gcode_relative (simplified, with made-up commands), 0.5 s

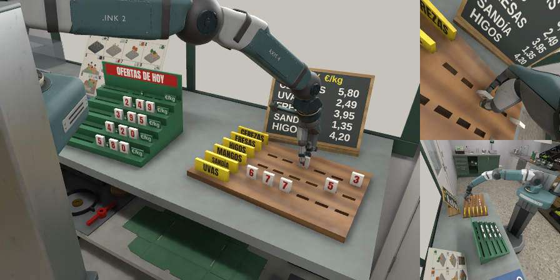R 376 -618 47, -35 7 -93, 73 -60 -32, 11, tips 15 29 125, 15 65 126, 6 44 74. Base. Camera -441 -326 567, 87 -1 -49, 0 -100 2

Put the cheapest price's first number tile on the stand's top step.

G91 G1 X-0.3 Y-0.3 Z-0.5 A0.0 B0.0 C0.0 S0.0
M100 (thumb) 0.2 5.3 0.1
M100 (index) 1.2 -6.6 0.2
